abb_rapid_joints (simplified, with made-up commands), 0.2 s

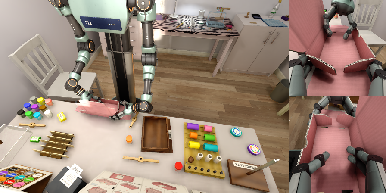R joints -13 -7 89 42 -73 -16, 359 -26 31, 13 72 -69, 99 -3 16, 41, tips 0 -28 146, 12 29 147, -12 31 147. L joints 1 7 61 74 -83 -28, 362 82 24, -3 -91 -40, -100 3 0, 122, tips 0 78 143, 12 -65 148, -12 -58 148. Torso joints 804. Base. Camera 905 373 817, -66 -10 -74, -16 99 1
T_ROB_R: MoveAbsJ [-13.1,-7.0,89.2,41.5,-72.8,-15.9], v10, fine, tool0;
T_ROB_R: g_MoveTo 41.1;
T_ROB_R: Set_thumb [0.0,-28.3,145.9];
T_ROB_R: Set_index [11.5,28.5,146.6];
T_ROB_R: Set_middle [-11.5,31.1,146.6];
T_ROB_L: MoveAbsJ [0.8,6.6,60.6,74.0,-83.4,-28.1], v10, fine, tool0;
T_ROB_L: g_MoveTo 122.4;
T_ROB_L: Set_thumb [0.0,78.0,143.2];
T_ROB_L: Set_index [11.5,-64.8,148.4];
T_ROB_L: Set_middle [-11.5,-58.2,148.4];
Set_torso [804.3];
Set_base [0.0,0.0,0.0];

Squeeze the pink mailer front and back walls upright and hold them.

T_ROB_R: MoveAbsJ [-15.2,-2.8,94.9,45.1,-74.8,-14.1], v200, fine, tool0;
T_ROB_R: g_MoveTo 46.9;
T_ROB_R: Set_thumb [0.0,-31.2,146.0];
T_ROB_R: Set_index [11.5,28.5,146.8];
T_ROB_R: Set_middle [-11.5,36.9,146.5];
T_ROB_L: MoveAbsJ [0.9,6.8,60.5,73.7,-83.4,-28.1], v20, fine, tool0;
T_ROB_L: g_MoveTo 104.0;
T_ROB_L: Set_thumb [0.0,62.6,148.6];
T_ROB_L: Set_index [11.5,-56.0,151.1];
T_ROB_L: Set_middle [-11.5,-36.2,149.2];
Set_base [-0.1,-0.1,0.0];
